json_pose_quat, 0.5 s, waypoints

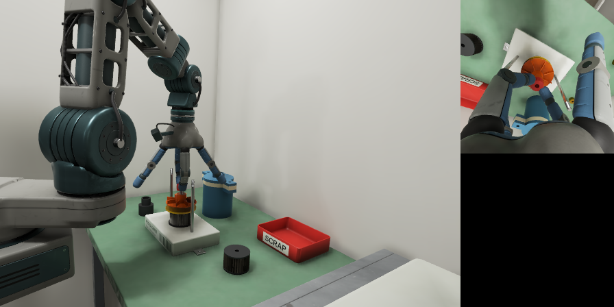R 449 -37 145, 0 0 -100, 53 84 0, 18, tips 0 -18 157, 109 0 150, 0 18 157, -109 0 150. Base. Camera -60 -621 375, 75 63 -19, 65 -76 5
{"arm": {"position": [0.449, -0.037, 0.145], "rotation": [0.000, 0.278, 0.960, 0.000], "gripper": 0.018, "thumb": [0.000, -0.018, 0.157], "index": [0.109, 0.000, 0.150], "middle": [0.000, 0.018, 0.157], "ring": [-0.109, 0.000, 0.150]}, "base": [0.000, 0.000, 0.000]}

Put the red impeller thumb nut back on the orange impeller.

{"arm": {"position": [0.448, -0.037, 0.137], "rotation": [0.000, 0.471, 0.882, 0.000], "gripper": 0.003, "thumb": [0.000, -0.008, 0.152], "index": [0.110, 0.000, 0.150], "middle": [0.000, 0.002, 0.148], "ring": [-0.110, 0.000, 0.150]}}
